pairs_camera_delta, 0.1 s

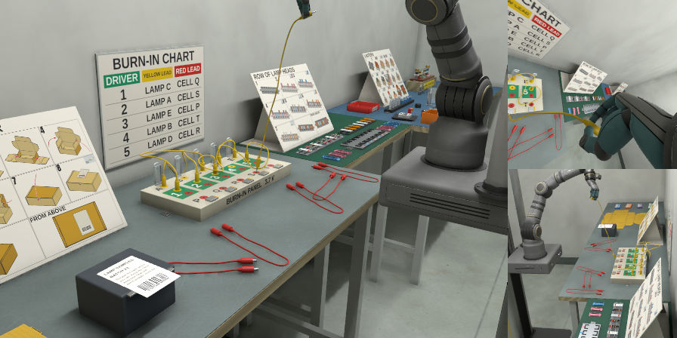R 128 -369 1208, 20 93 32, 0 -32 95, 1, tips 15 28 90, 16 46 92, 5 38 52. Base. Camera 499, 2 -95 -32

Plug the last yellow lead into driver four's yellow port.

position x=-23 y=+27 z=-47 rotation rx=-0.2 ry=+3.0 rz=+2.0 grip=-1 thumb thumb_x=+1 thumb_y=+11 thumb_z=-5 index index_x=+3 index_y=-10 index_z=-6 middle middle_x=+0 middle_y=+0 middle_z=+0 | base forward=+0 left=+0 turn_left=+0.0
